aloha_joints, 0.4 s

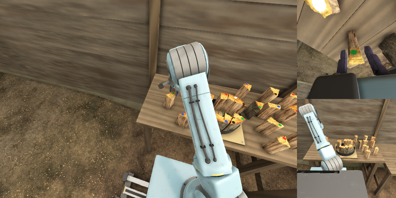R joints -38 47 -25 93 11 55 20, 579 210 128, 0 1 -100, -55 -84 0, 41. Torso joints 532. Base. Camera 13 205 733, 59 17 -79, 27 -96 0
[-0.665, 0.813, -0.444, 1.617, 0.198, 0.952, 0.353, 0.57, 0.532, 0.000, 0.000, 0.000]

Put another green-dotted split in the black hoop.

[-0.659, 0.820, -0.437, 1.635, 0.215, 0.921, 0.350, 0.57, 0.532, 0.000, 0.000, 0.000]
